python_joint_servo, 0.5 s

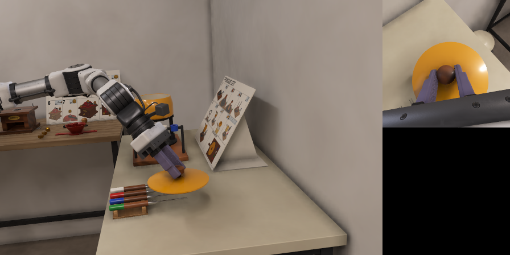R joints -13 99 95 86 113 63 -59, 863 -343 130, 58 -24 -78, -39 -92 0, 31. Torso joints 610. Base. Camera 810 -1151 445, 11 96 -25, 99 -13 -6
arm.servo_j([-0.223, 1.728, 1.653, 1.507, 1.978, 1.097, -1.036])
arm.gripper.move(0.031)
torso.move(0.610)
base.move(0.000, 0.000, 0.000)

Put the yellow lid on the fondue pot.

arm.servo_j([-0.402, 1.871, 1.526, 1.620, 1.864, 1.249, -1.096])
arm.gripper.move(0.021)
